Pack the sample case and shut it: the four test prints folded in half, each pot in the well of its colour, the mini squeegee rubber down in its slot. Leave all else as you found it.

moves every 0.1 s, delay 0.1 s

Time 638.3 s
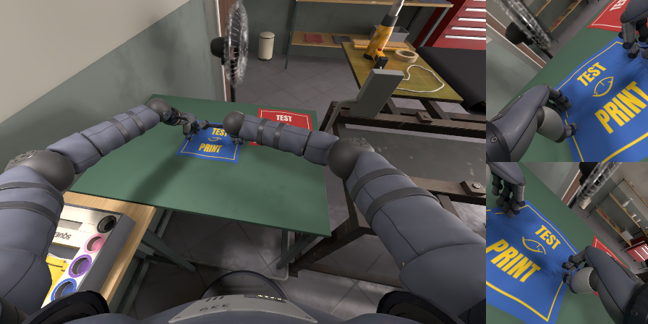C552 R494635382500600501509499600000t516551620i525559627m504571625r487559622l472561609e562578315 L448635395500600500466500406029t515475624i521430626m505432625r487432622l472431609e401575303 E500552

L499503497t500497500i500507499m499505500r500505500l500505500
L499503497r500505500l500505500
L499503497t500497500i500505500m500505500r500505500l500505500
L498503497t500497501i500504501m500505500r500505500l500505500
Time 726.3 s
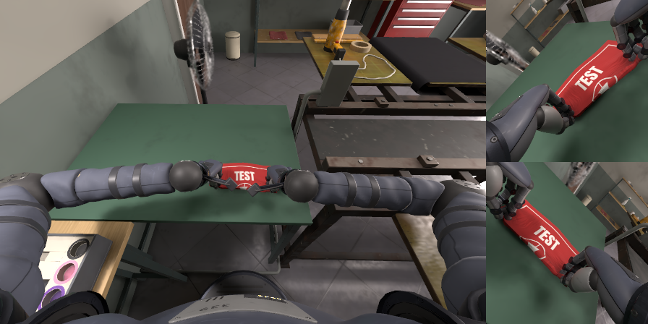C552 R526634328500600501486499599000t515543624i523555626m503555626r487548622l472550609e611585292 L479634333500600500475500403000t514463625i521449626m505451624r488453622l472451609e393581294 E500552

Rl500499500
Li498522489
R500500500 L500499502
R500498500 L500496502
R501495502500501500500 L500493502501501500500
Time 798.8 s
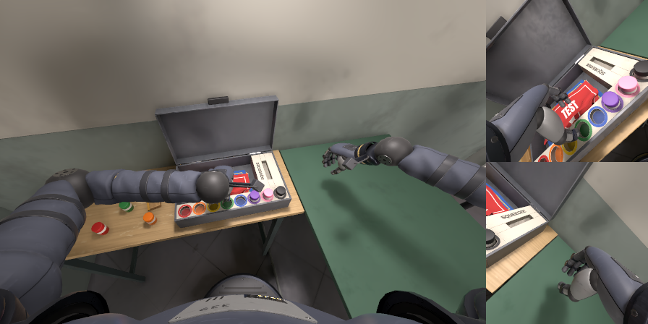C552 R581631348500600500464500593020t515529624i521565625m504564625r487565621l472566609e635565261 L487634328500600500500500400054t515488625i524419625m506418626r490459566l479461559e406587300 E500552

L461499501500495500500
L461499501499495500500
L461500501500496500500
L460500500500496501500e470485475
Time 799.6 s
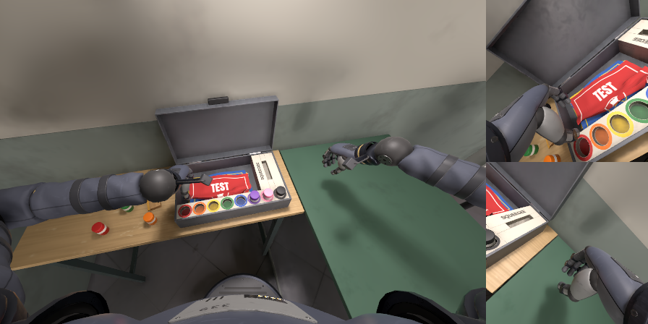C552 R581631348500600500464500593020t515529624i521565625m504564625r487565621l472566609e636565261 L451634329500600500514500401054t515488625i524419625m506418626r490459566l479461559e376574276 E500552

L456500501500495500500
L455499502500495500500
L455499502500495500500
L454500501500495500500
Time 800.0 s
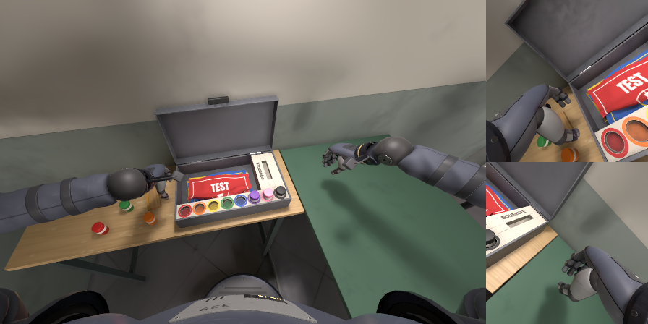C552 R581631348500600500464500593020t515529624i521565625m504564625r487565621l472566609e636565261 L434634329500600500521500402054t515488625i524419625m506418626r490459566l479461559e370568266 E500552

L453501501500495500500
L452501502500494500500
L450502502500493500500
L449503503500494500500
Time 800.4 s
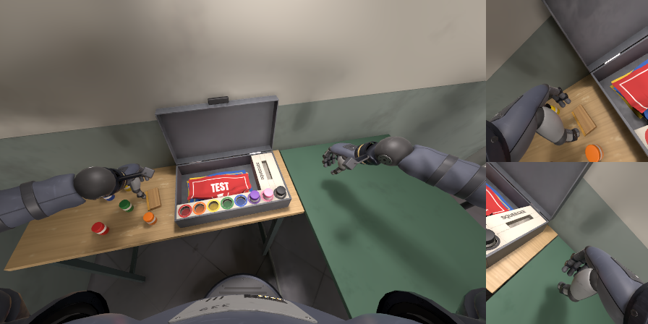C552 R581631348500600500464500593020t515529624i521565625m504564625r487565621l472566609e636565262 L411634330500600500530500405054t515488625i524419625m506418626r490459566l479461559e364559250 E500552

L449504503500494500500
L449506504500495501500
L450510505500497501500
L452516506500497500500
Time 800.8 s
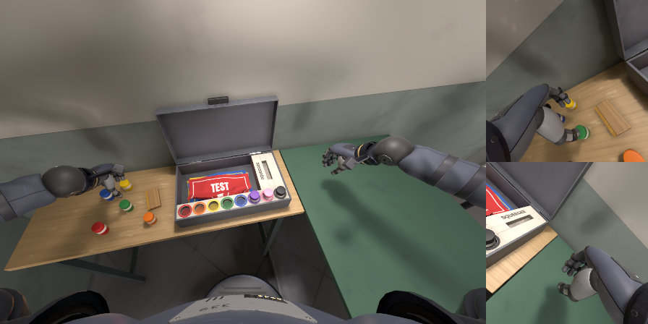C552 R581631348500600500464500593020t515529624i521565625m504564625r487565621l472566609e636565262 L389637332500600500537500407054t515488625i524419625m506418626r490459566l479461559e363554244 E500552

L456520507500496500500
L463520508501496500500
L470517507501497500500
L477512505500498501500
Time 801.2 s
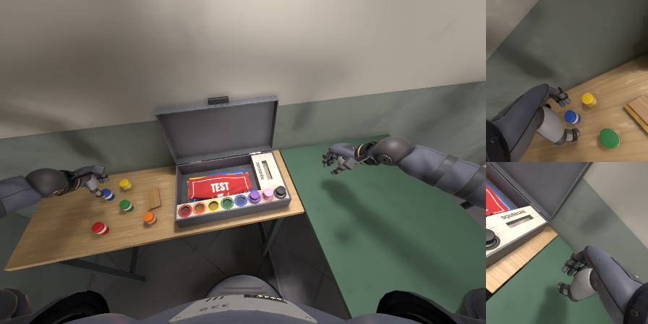C552 R581631348500600500464500593020t515529624i521565625m504564625r487565621l472566609e636565261 L371645335500600500542500409054t515488625i524419625m506418626r490459566l479461559e363556245 E500552

L484508504500498501500
L492504502
hold
hold
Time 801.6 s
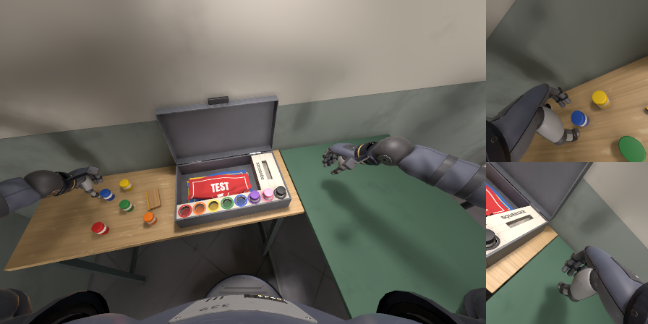C552 R581631348500600500464500593020t515529624i521565625m504564625r487565621l472566609e636565261 L365648337500600500544500410054t515488625i524419625m506418626r490459566l479461559e364557247 E500552

hold
hold
L500503500
L501507500
L501511500
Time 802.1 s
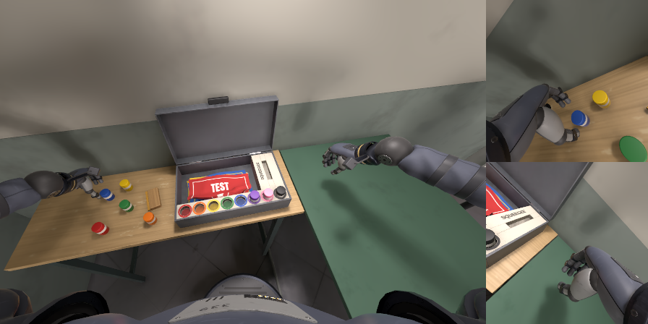C552 R581631348500600500464500593020t515529624i521565625m504564625r487565621l472566609e636565261 L365649336499600500544500410054t515488625i524419625m506418626r490459566l479461559e364557247 E500552

L501514500
L501515499
L501515499
L501512499
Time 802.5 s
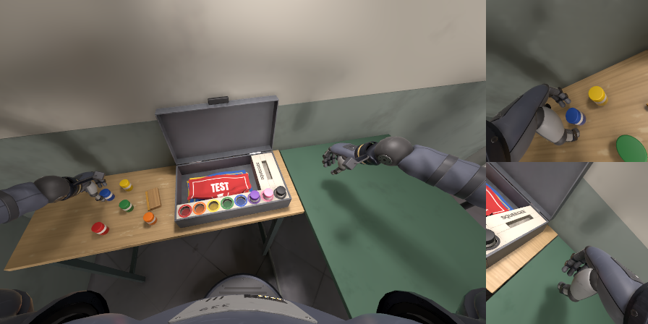C552 R581631348500600500464500593020t515529624i521565625m504564625r487565621l472566609e636565261 L365655336499600500544500410054t515488625i524419625m506418626r490459566l479461559e364560249 E500552

L500509500e501501506
hold
L500500501
hold
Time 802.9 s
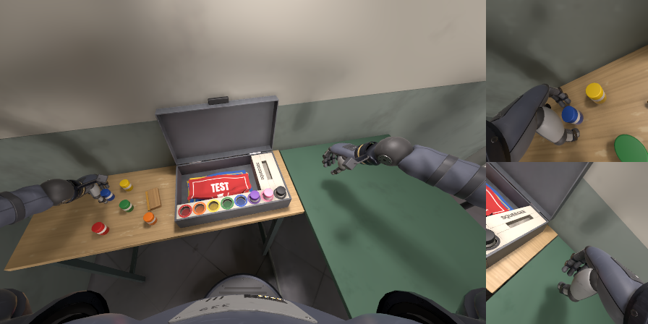C552 R581631348500600500464500593020t515529624i521565625m504564625r487565621l472566609e636565261 L366658336499600500544500410054t515488625i524419625m506418626r490459566l479461559e365561251 E500552

hold
Lt500496500i500504500m500505500
Lt500495500i500505500
Lt500495500i500505500m500505500
Lt500495500i500505500m500505500
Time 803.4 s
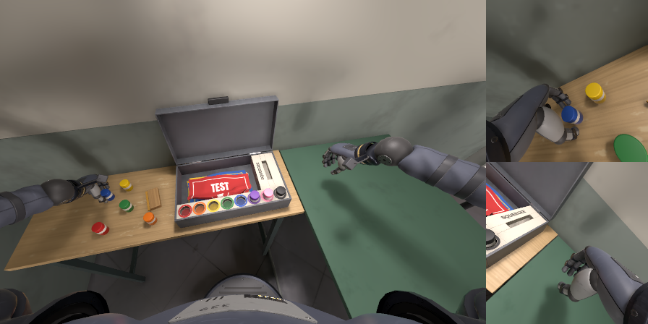C552 R581631348500600500464500593020t515529624i521565625m504564625r487565621l472566609e636565261 L366658336499600500544500410047t515484625i524423625m506423626r490459566l479461559e365561251 E500552

Lt500496500i500505500m500505500
Lt500496500i500505500m500505500
Lt500495500i500505500m500505500
Lt500495500i500505500m500505500
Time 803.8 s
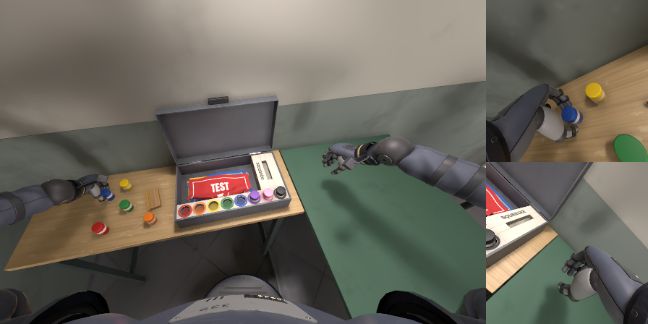C552 R581631348500600500464500593020t515529624i521565625m504564625r487565621l472566609e636565261 L366658336499600500544500410035t515479625i524429625m506429626r490459566l479461559e365561251 E500552

Lt500495500i500505500m500505500
Lt500495500i500505500m500506500
Lt500500499i499500500m500506500
Lt500496499i499502499m500501499
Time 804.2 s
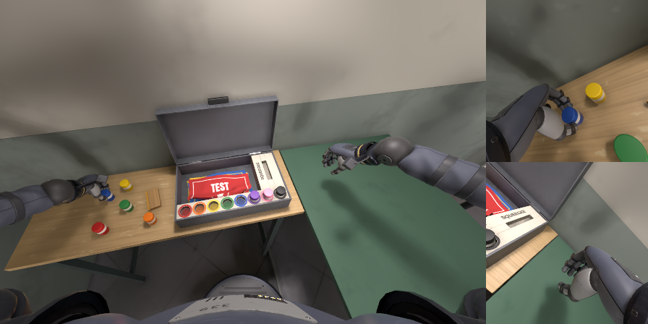C552 R581631348500600500464500593020t515529624i521565625m504564625r487565621l472566609e636565261 L366658336499600500544500410029t515477625i524432626m506434626r490459566l479461559e364561251 E500552

Lt500491498i499504499m500502498r500500498l500500499
Lt500488498i500505499r500500497l500500497
Lm500503499l501500497
Lm500504499r500500497
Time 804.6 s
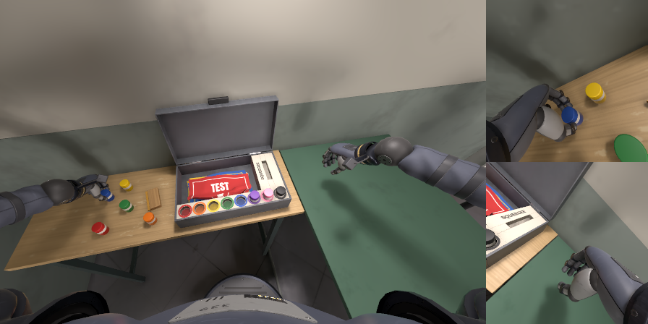C552 R581631348500600500464500593020t515529624i521565625m504564625r487565621l472566609e636565261 L366658336499600500544500410028t515476624i524432626m506433625r490459564l478461558e365561251 E500552

Lt501491498r500500497l501499498
Ll501500498
Lt502491498r500500497l500500498
L500499500l500500498
L500495500
